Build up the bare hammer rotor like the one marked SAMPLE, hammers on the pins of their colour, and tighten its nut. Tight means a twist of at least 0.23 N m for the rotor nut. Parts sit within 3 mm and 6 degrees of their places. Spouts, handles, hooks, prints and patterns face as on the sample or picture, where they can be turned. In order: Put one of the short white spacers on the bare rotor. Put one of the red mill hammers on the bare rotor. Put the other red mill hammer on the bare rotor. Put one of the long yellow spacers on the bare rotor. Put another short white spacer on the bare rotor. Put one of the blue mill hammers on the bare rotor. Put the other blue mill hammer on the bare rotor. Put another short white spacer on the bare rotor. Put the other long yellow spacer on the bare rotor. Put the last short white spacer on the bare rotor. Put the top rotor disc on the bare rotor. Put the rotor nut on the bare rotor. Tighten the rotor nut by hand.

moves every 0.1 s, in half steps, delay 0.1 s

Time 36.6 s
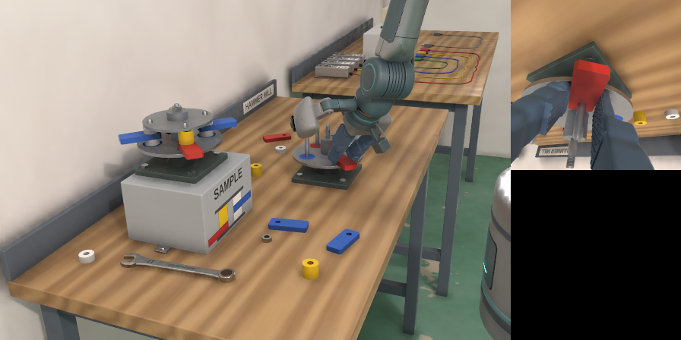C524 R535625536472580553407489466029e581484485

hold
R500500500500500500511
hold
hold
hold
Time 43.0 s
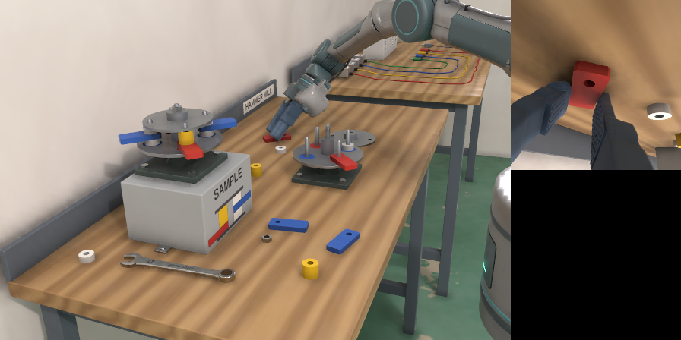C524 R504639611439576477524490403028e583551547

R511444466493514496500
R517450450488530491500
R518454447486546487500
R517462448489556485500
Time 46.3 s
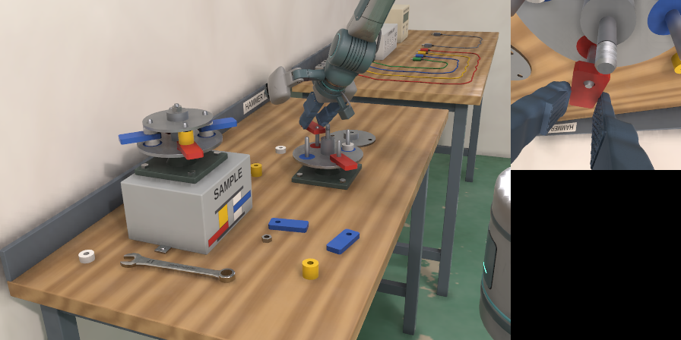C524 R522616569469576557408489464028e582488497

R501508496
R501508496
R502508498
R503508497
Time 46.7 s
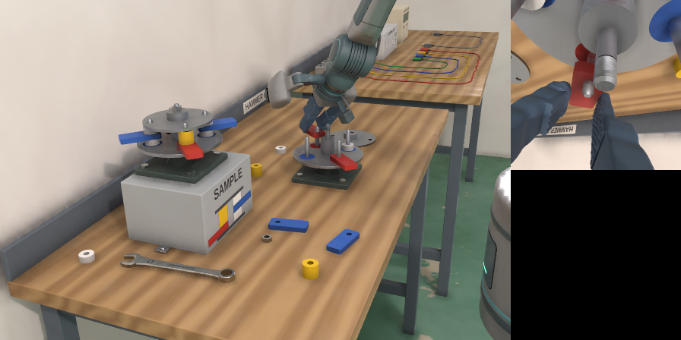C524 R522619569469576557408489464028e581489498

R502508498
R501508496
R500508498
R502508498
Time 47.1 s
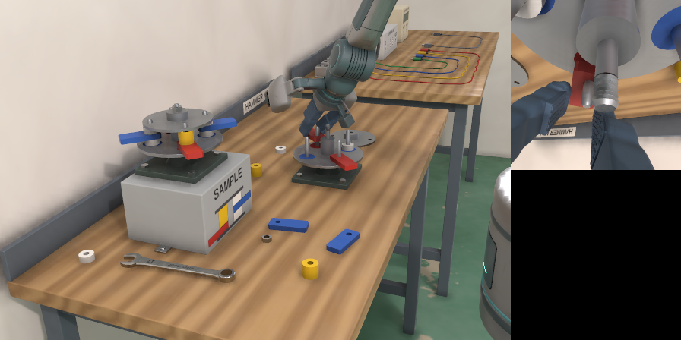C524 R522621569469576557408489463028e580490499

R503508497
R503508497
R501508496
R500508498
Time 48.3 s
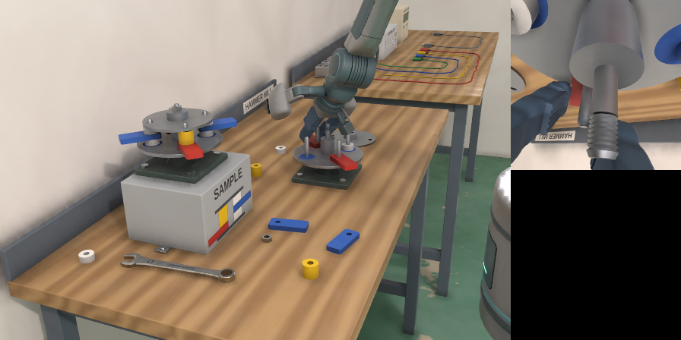C524 R522625569469576557408489463028e578492501

hold
hold
R503496497
hold
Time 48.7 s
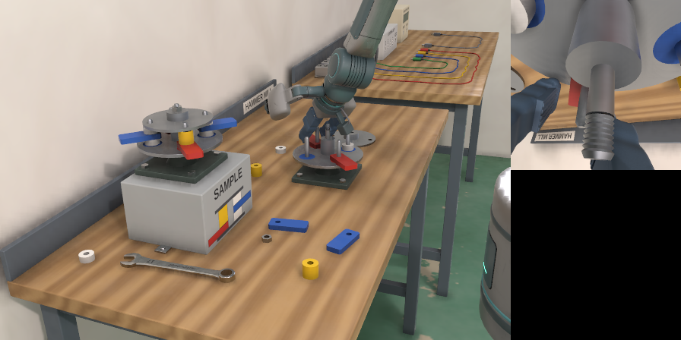C524 R522625569469576557408489463039e578492501

R502494498
R500476498502500500500
R498454498503500503500
R501426496507500508500
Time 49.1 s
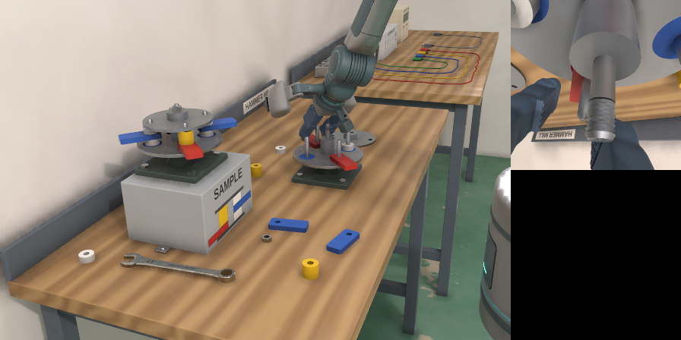C524 R522622569469575558408489463039e578492500

R502410492508498510500
R501418476509496508500
R498438451505492505500
R493460417504484501500
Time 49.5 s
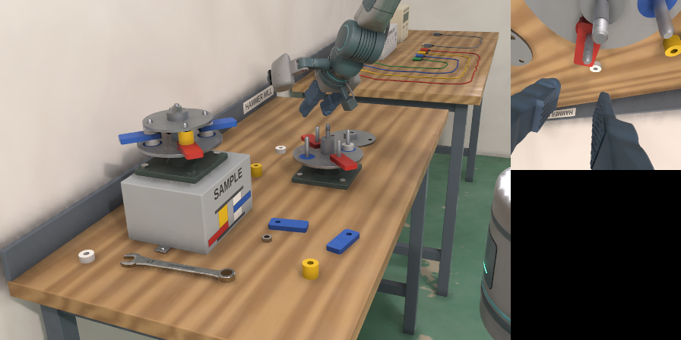C524 R522607566463571560409486461039e587483492

R491470388502478498500
R492482367503474497500
R491490363501472496500
R491500363501470494500
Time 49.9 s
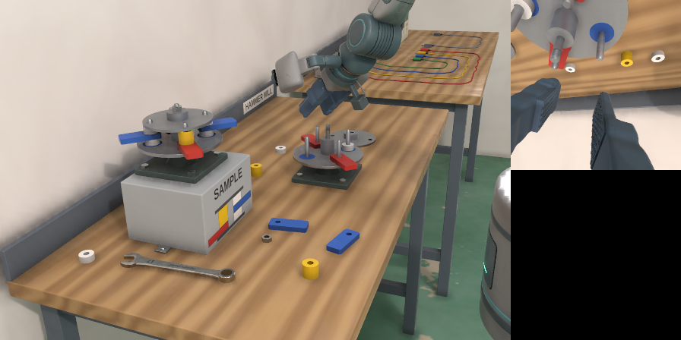C524 R520601543455570556416488447039e593477480

R489506363499468494500
R489514361499466494500
R491518361499464494500
R491524363499464494500
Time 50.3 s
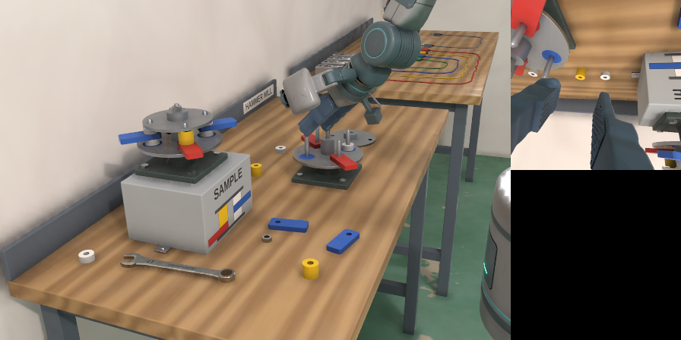C524 R517603516447572545429492430039e596474470

R491530363498462491500
R490536365498462491500
R490540367498462491500
R492546367500462492500
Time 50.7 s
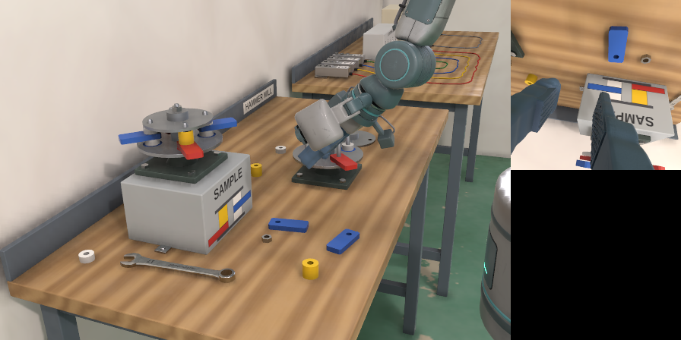C524 R515608492442574533446495416039e593474463

R494550368500462490500
R493554370500464490500
R492554374498464489500
R495556382498468491500
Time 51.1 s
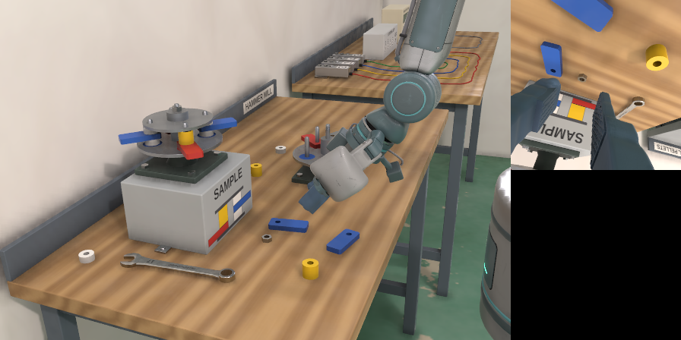C524 R513620463441578518471500404039e583478455

R496552397500472492500
R497542428499482494500
R499530459
R499516484
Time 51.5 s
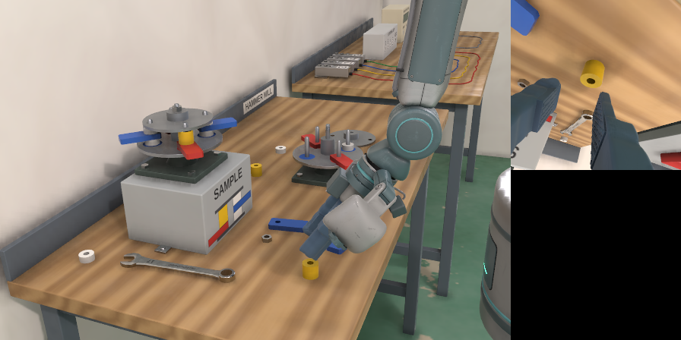C524 R512630445443582509487501401039e574484445

R501506494
hold
hold
hold
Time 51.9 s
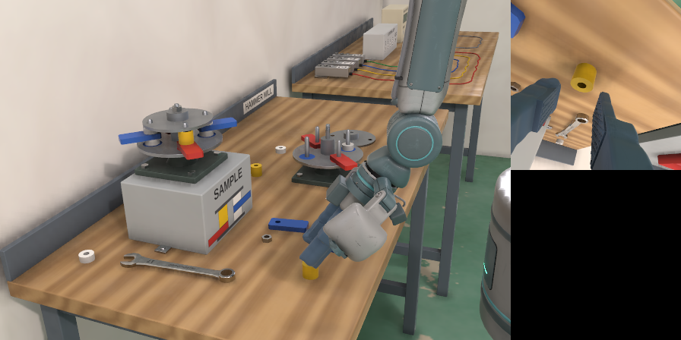C524 R512631443443582508487500401039e571486443

hold
R502498502
R503498505
hold
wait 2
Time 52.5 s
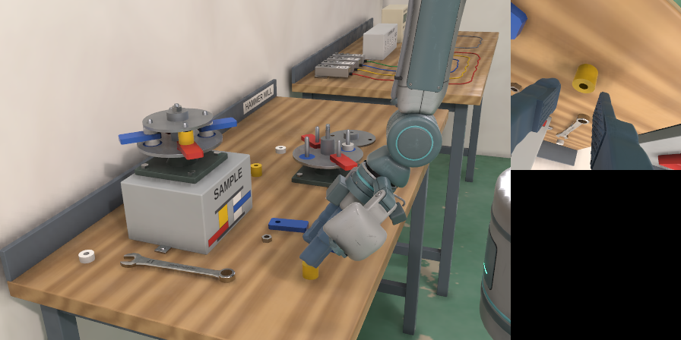C524 R512632444443582508487500401039e571486443

R497512503
R492526507
R492534507500498500500
R499530504
R503518505
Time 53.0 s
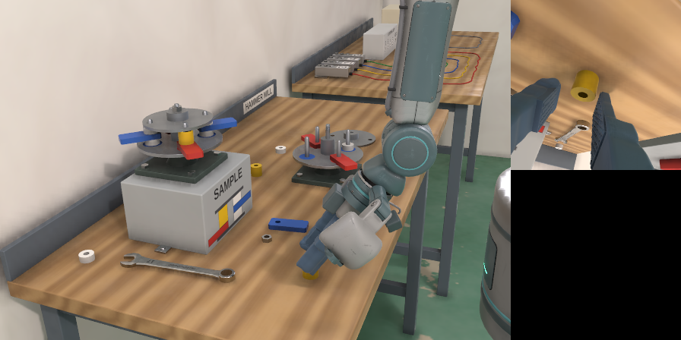C524 R510636444443582507487500401039e566490443

R503508505
hold
hold
hold
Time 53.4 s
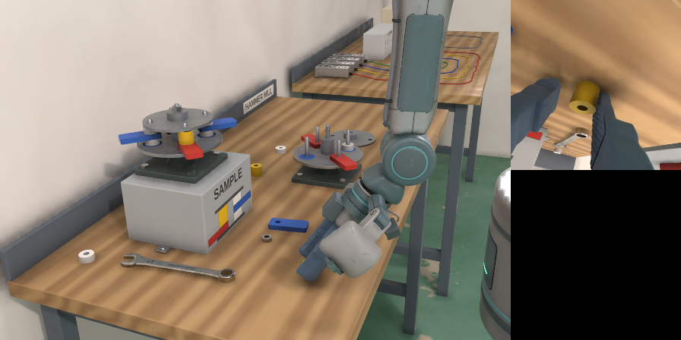C524 R510639445443582507488500401039e563492443

R503498503500500500474
hold
hold
hold
hold
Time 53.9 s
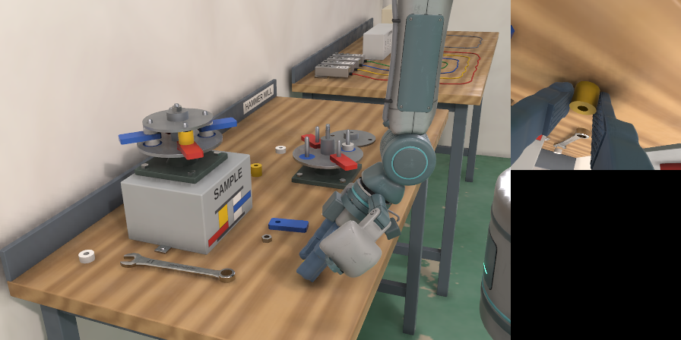C524 R511639445443582507488500401026e563492443

hold
hold
hold
R501476506
R500456518500502502500
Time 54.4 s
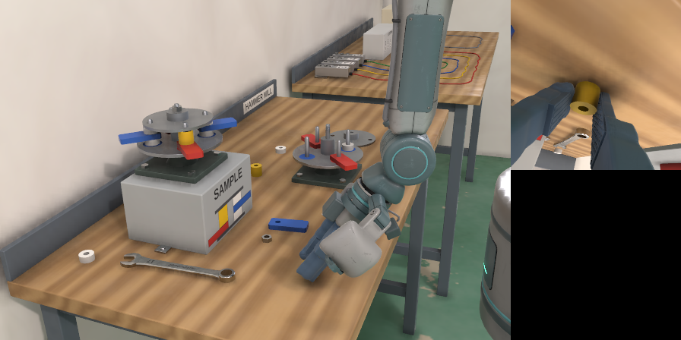C524 R511639445443582507488500401025e563492443

R496442546501510506500
R492442574500518508500
R488436602504526509500
R487432620509530508500
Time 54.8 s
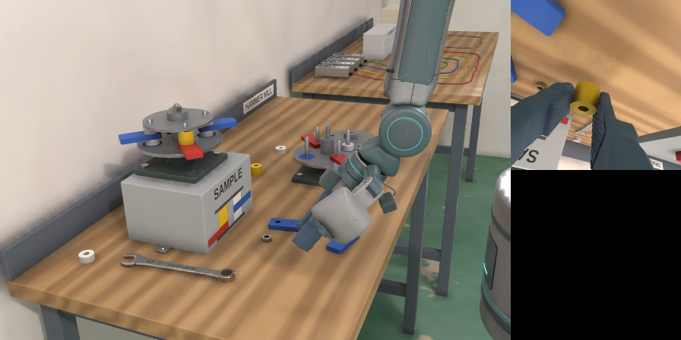C524 R509628456441580512480499402025e571486449

R489430627511532506500
R489432629509534504500
R494440632508536502500
R500446635506536501500
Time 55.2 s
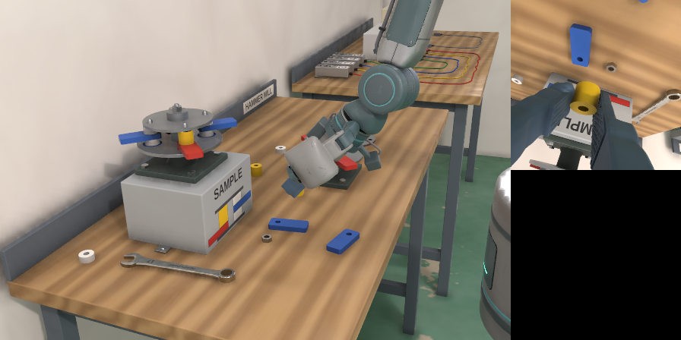C524 R507615482443576529459504409025e582479459

R505456638502536500500
R511462639500536498500
R517474641498536498500
R523482640497536497500
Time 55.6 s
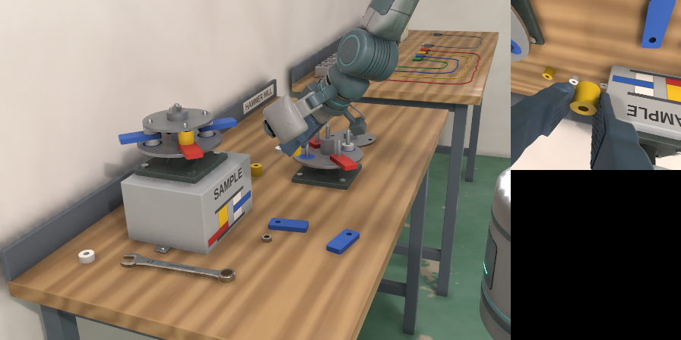C524 R508607509452577543438505422025e588477467

R529492639494534499500
R532498638494532499500
R536500639494532501500
R538502635494530501500
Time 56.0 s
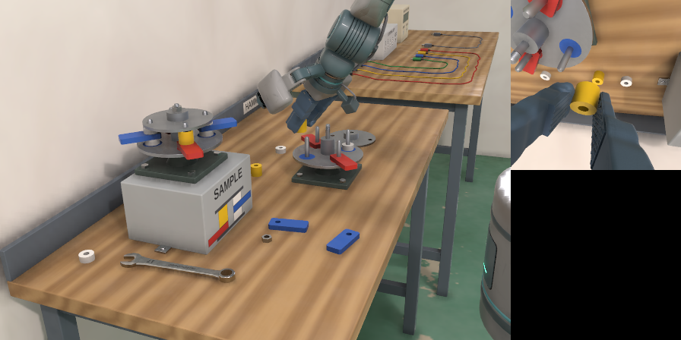C524 R514606538463579549422502438025e588478477

R546510620494526501500
R548516598496522499500
R541520564498516500500
R527522535500510498500
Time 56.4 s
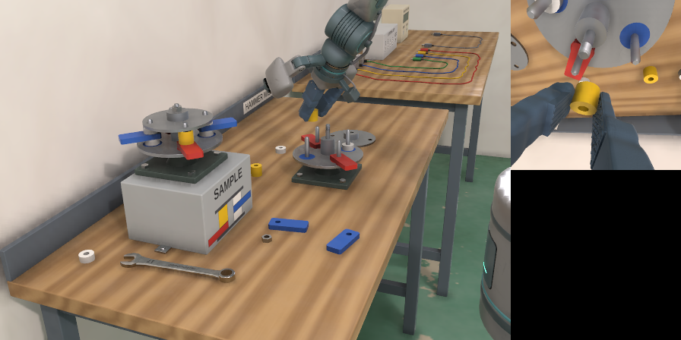C524 R521608559471581550413499451025e588481488

R514514513
hold
hold
R501498496
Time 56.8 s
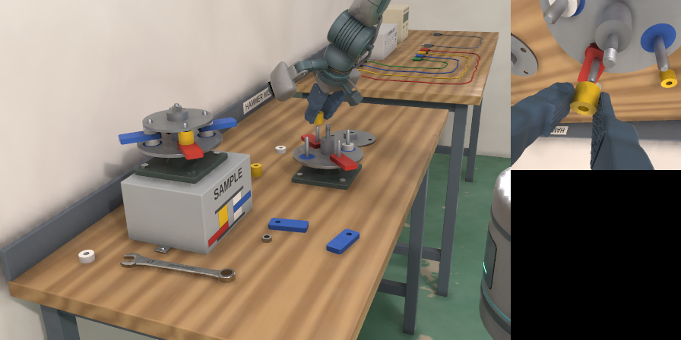C524 R525611564474582552411500455025e587483492

hold
hold
R501498496
R501498494
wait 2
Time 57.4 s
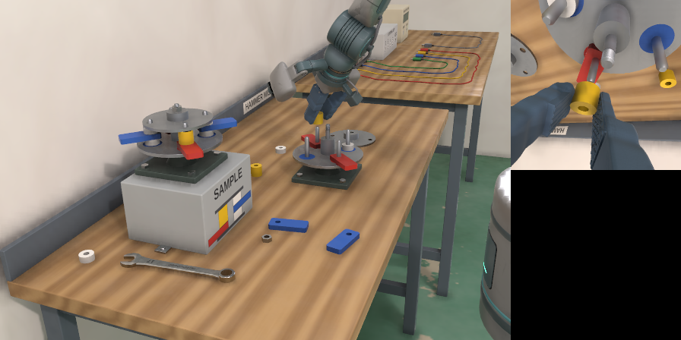C524 R525611564474582552411500455025e587483492

hold
R500500498
R501502496
R501504496
R503506497
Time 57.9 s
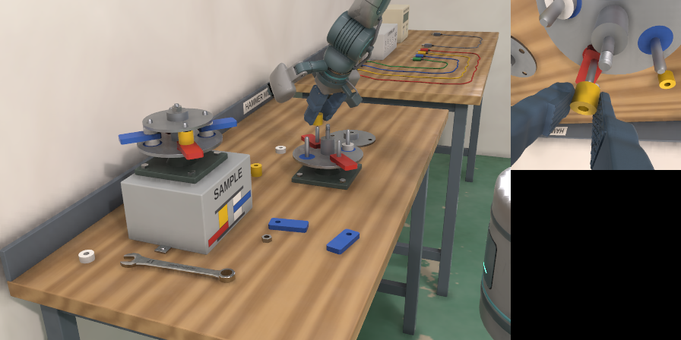C524 R525612563474582551411500455025e586483492

R502506498
R502508498
R502508498
R502508498
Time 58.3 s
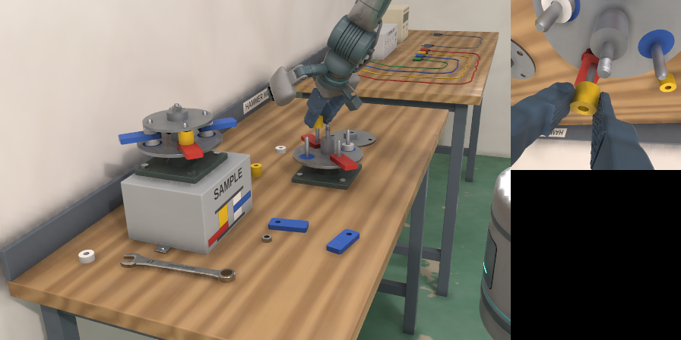C524 R525614563474582551411500455025e586484492

R502508498
R501508496
R501510496
R500508498
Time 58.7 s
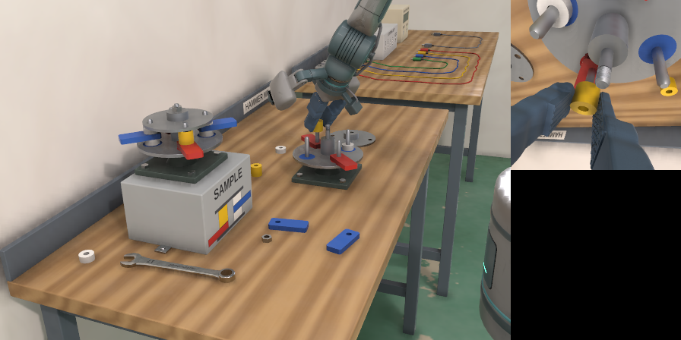C524 R525616563474582552411500455025e584485494

R500508498
R503508497
R503508497
R502510498
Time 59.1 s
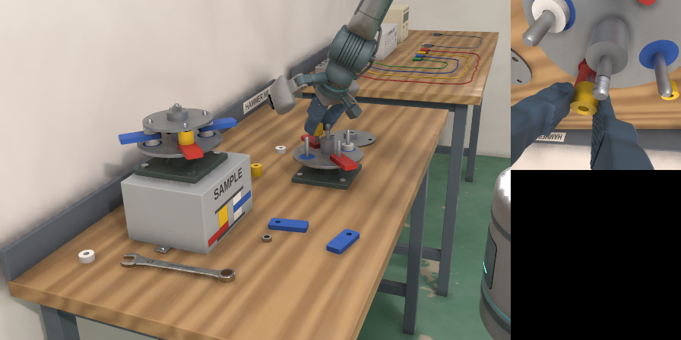C524 R525618563474581552411500455025e583486495

R500508498
R500508498
R501508496
R503508497
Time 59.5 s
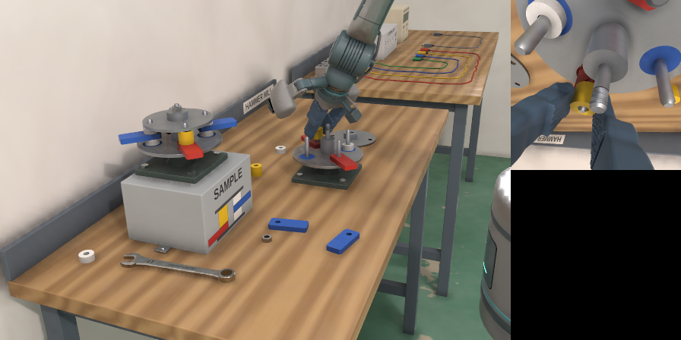C524 R525620563474582552411500455025e582487496

R503508497
R502508498
R500508498
hold
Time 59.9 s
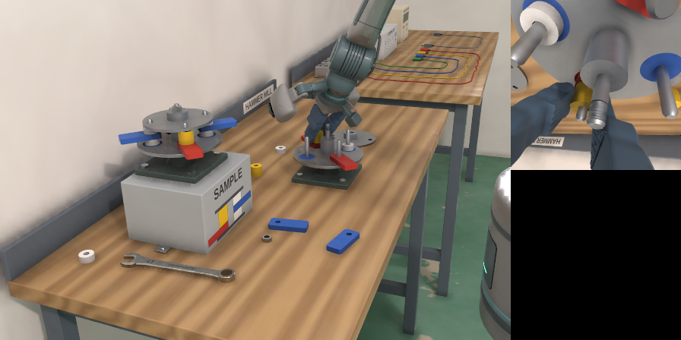C524 R525623563474582552411500455025e581488497

hold
R500498498
hold
hold
hold
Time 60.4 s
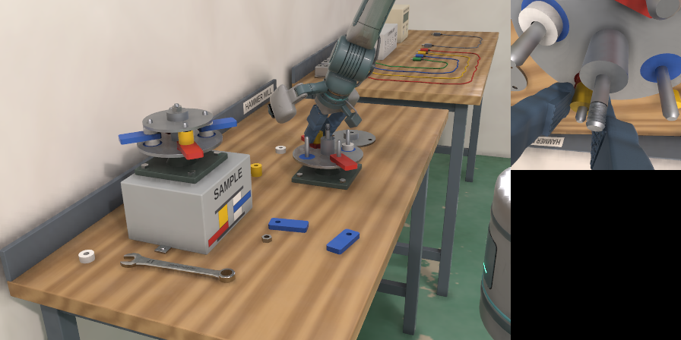C524 R525623563474582552411500455025e580489497

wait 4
R502498498500500500512
hold
hold
R501498496
hold
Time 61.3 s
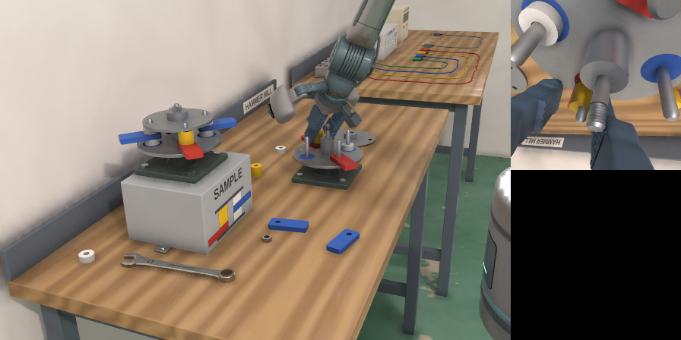C524 R525623563474582551411500455037e580489497

hold
hold
R500484498
R499462496
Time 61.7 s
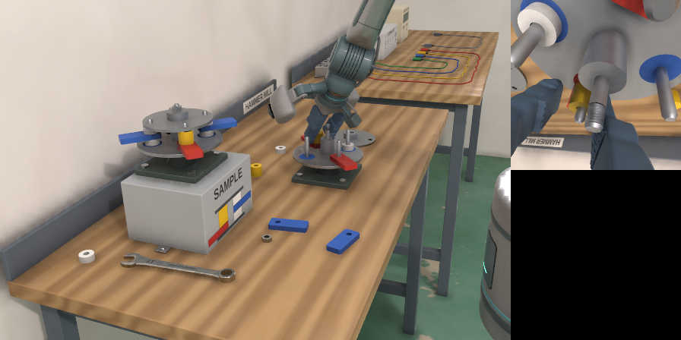C524 R525623563474582551411500455037e580489497

R485442484503496505500
R468434469507492508500
R444430447508486510500
R425424431508482510500
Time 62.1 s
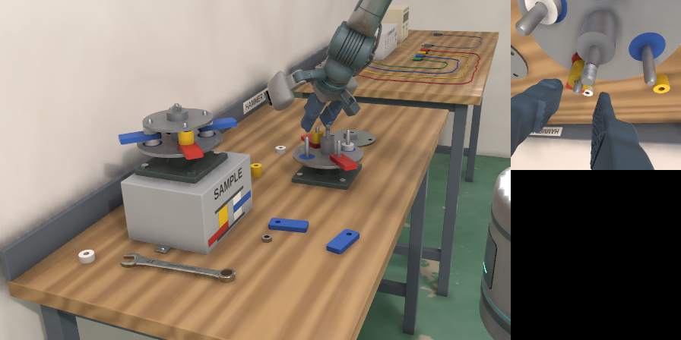C524 R523615561471580552412499453037e584484491

R413420420508478512500
R409418417507478514500
R409418417507478514500
R409418419505478513500
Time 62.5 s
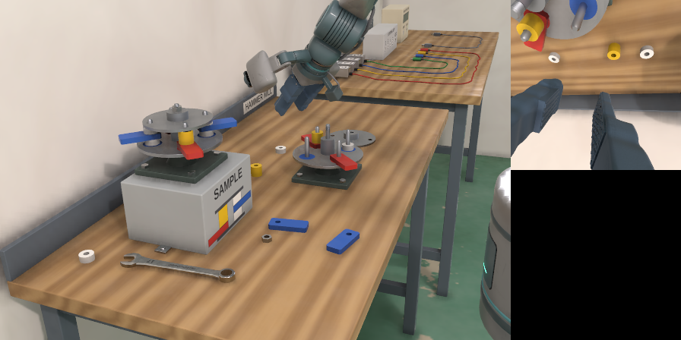C524 R505598546457574552420495441037e588479480

R407420417505478513500
R407422417505478515500
R406428414505480515500
R404434412503480513500
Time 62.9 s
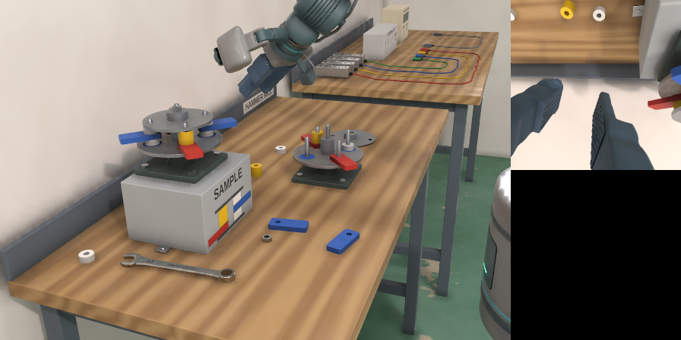C524 R486583529444567548430491429037e590476472

R401442409501480513500
R399450407501478513500
R397458406502480511500
R397466406502480511500
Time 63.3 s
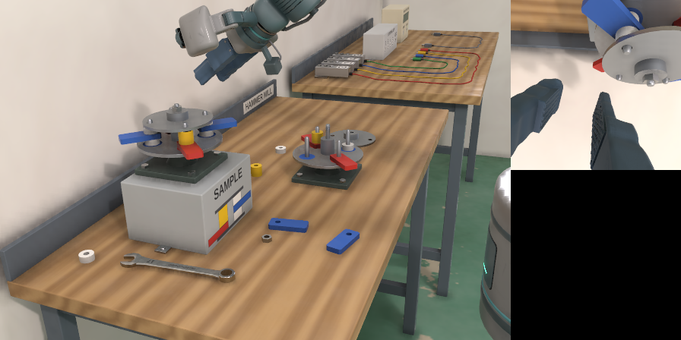C524 R465571511432561541441487420037e586477467

R396474404500482510500
R396482404500482510500
R394492404500482508500
R396504404498484508500
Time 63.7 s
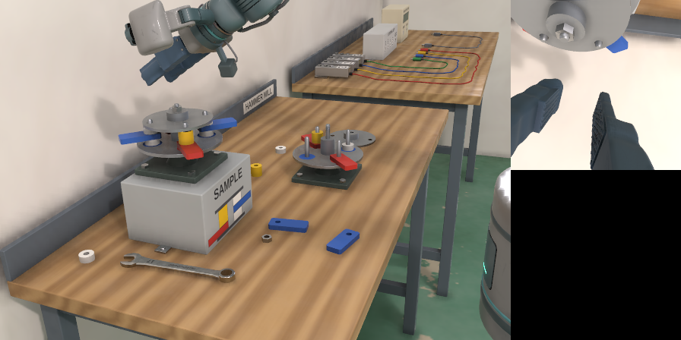C524 R444567492424557532452485414037e576482462

R401522409499486506500
R408542415499486504500
R421566430500488500500
R438586446498490498500
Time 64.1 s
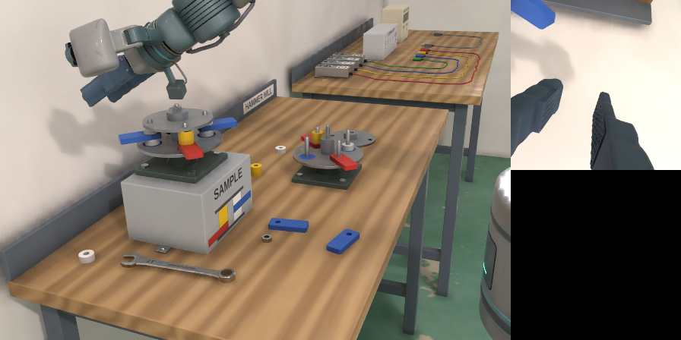C524 R423571473420555524461483409037e561493457

R459608463498494491500
R478628481499496487500
R491640492499498485500
R500644500501498486500
